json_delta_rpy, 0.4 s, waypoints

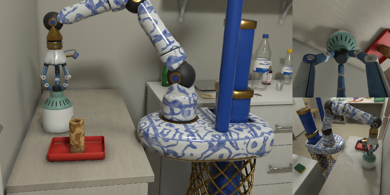R 539 -123 963, 0 -1 -100, 2 100 -1, 42, tips 0 -29 146, 25 14 147, -25 14 146. Camera 434 1185 1310, -19 -94 -29, -98 19 3

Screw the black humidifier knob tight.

{"arm": {"position": {"x": 0.0, "y": 0.0, "z": 0.3}, "rotation": {"roll": 0.2, "pitch": -0.2, "yaw": 0.2}, "grip": 0.23, "thumb": {"thumb_x": 0.0, "thumb_y": 5.0, "thumb_z": 0.0}, "index": {"index_x": -5.0, "index_y": -3.0, "index_z": 0.0}, "middle": {"middle_x": 4.0, "middle_y": -2.0, "middle_z": 0.0}}}
